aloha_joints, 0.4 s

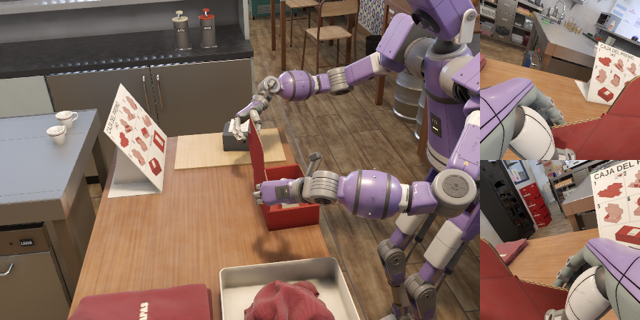R joints 47 49 -20 83 94 -49 20, 578 -252 1006, 8 81 -58, 99 -10 -1, 26, tips 15 26 124, 21 67 125, 4 67 125, -12 68 121. L joints 70 37 -53 77 95 -39 26, 609 64 1005, -9 -81 -57, -99 11 0, 25, tips 15 -27 125, 21 -67 126, 4 -67 125, -13 -67 122. Torso joints 485. Base. Camera 930 1112 1764, -19 -84 -52, -96 26 -6
[1.222, 0.648, -0.923, 1.351, 1.650, -0.673, 0.449, 0.26, 0.015, -0.027, 0.125, 0.021, -0.067, 0.126, 0.004, -0.067, 0.125, -0.013, -0.067, 0.122, 0.822, 0.854, -0.342, 1.448, 1.634, -0.857, 0.349, 0.27, 0.015, 0.026, 0.124, 0.021, 0.067, 0.125, 0.004, 0.067, 0.125, -0.012, 0.068, 0.121, 0.485, 0.000, 0.000, 0.000]

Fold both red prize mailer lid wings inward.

[1.222, 0.648, -0.923, 1.350, 1.650, -0.673, 0.448, 0.10, 0.015, -0.034, 0.125, 0.021, -0.057, 0.126, 0.004, -0.059, 0.125, -0.013, -0.059, 0.122, 0.821, 0.855, -0.342, 1.450, 1.634, -0.856, 0.350, 0.14, 0.015, 0.030, 0.124, 0.021, 0.059, 0.125, 0.004, 0.059, 0.125, -0.012, 0.059, 0.121, 0.485, 0.000, 0.000, 0.000]
